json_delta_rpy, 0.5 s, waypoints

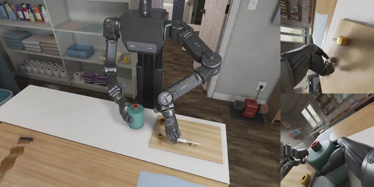R 515 84 78, 11 96 -24, 99 -11 0, 81, tips 12 -9 103, 18 94 102, 3 89 105, -11 89 102, -24 85 87. L 578 315 32, -1 54 -84, -100 -2 0, 18, tips 13 -18 104, 13 -61 106, 5 -36 63, -8 -34 56, -18 -33 50. Base. Camera 1162 325 755, -75 -24 -62, -30 95 -1

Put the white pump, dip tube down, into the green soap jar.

{"right": {"position": {"x": -0.2, "y": 0.5, "z": -0.1}, "rotation": {"roll": -0.1, "pitch": 0.1, "yaw": 0.2}, "grip": 0.90, "thumb": {"thumb_x": 0.0, "thumb_y": 10.1, "thumb_z": 2.1}, "index": {"index_x": 0.5, "index_y": -6.1, "index_z": 2.7}, "middle": {"middle_x": 0.0, "middle_y": -2.7, "middle_z": 0.4}, "ring": {"ring_x": -0.5, "ring_y": -2.9, "ring_z": 0.9}, "little": {"little_x": 0.0, "little_y": 0.2, "little_z": 0.0}}, "left": {"position": {"x": 0.1, "y": -0.1, "z": 0.1}, "grip": 0.07, "thumb": {"thumb_x": 0.1, "thumb_y": -7.5, "thumb_z": 0.0}, "index": {"index_x": 0.1, "index_y": 11.1, "index_z": 0.0}, "middle": {"middle_x": 0.0, "middle_y": -0.1, "middle_z": 0.2}, "ring": {"ring_x": 0.0, "ring_y": 0.0, "ring_z": 0.1}, "little": {"little_x": 0.1, "little_y": -0.1, "little_z": 0.0}}, "base": {"forward": 0.0, "left": 0.1, "turn_left": 0.0}}
